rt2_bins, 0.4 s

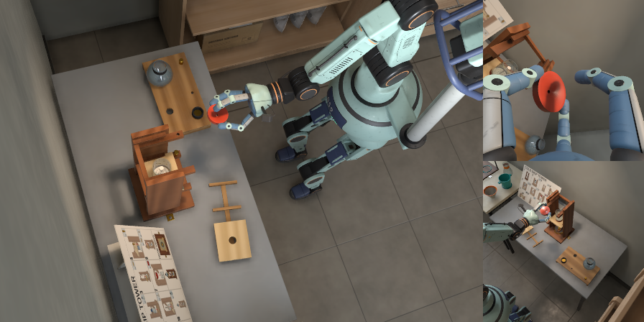R 559 42 482, 99 0 -17, 9 -87 49, 54, tips 0 -39 146, 22 13 144, -34 21 147. Base. Camera 904 599 1945, -23 -26 -94, -94 32 14

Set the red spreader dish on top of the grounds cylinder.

0 140 142 66 128 131 128 186 128 128 128 128 128 128 128 128 128 128 128 128
